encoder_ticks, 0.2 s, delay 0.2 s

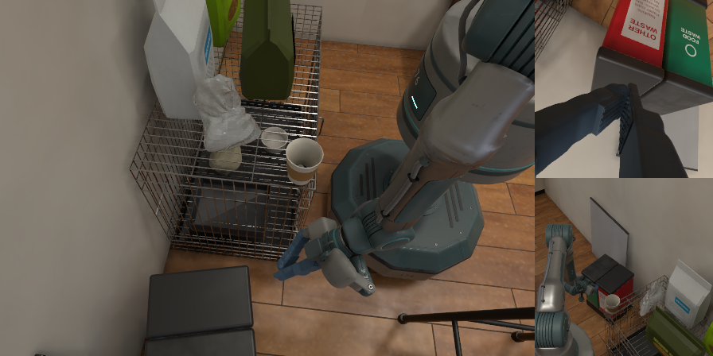R joints -57 74 107 38 -45 1, 432 414 477, 66 21 -72, -30 95 0, 0. Torso joints 33. Camera 467 626 1190, 2 -53 -85, -99 -11 4
1402,2890,3270,2485,1533,2060,0,33

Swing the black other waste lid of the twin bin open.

1371,2949,3182,2585,1542,2038,0,33
